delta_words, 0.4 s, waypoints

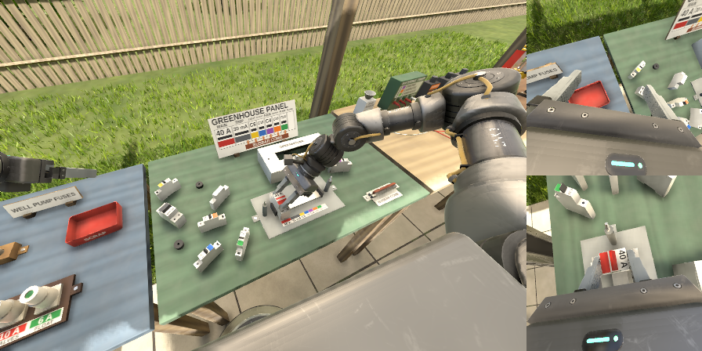R 57 526 358, -58 77 -25, -41 -1 91, 44. L -482 349 320, 9 77 64, 99 0 -14, 110. Base. Head -20 49. Camera 1455, 0 75 66, 100 0 0

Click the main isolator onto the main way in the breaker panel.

R right 1 down 17 tipaway 0 close 10 L down 1 away 1 tipaway 0 B500500500
